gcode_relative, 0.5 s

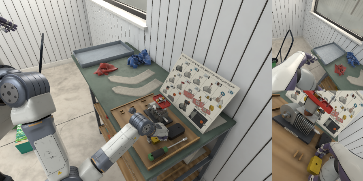R 273 -614 37, 0 0 -100, 69 -72 0, 57, tips 15 11 124, 24 83 125, 6 83 125, -10 40 66, -21 40 59. L 518 273 437, 25 -72 -64, -91 -41 11, 96, tips 15 12 123, 21 -106 124, 4 -106 125, -13 -107 122, -28 -104 102. Camera -219 -630 739, 75 18 -63, 23 -97 0

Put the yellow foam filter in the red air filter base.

T1 G91 G1 X0.0 Y0.0 Z-0.3 A0.0 B0.0 C0.0 S44.8
T1 M100 (thumb) -0.4 4.5 0.1
T1 M100 (index) 0.0 -7.6 0.0
T1 M100 (middle) 0.0 -6.5 0.1
